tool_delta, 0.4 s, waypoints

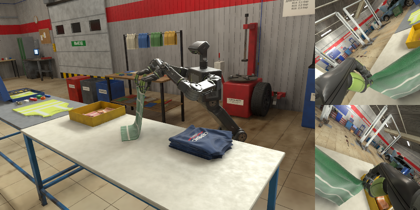R -175 374 1848, -34 94 -9, -90 -35 -26, 0, tips 17 43 123, 22 58 126, 5 55 125, -12 50 122, -28 52 109. L -125 376 1603, -34 94 -8, 92 34 20, 1, tips 16 -38 124, 21 -54 126, 6 -54 126, -13 -46 122, -28 -49 110. Base. Camera 729, -2 29 96, 100 6 0

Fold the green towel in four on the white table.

R502454514501500500500t503530484i497478490m500491495r500499500 L501547515499500500499t503464481i498522489m499512494r500499500l500499500 B500501500
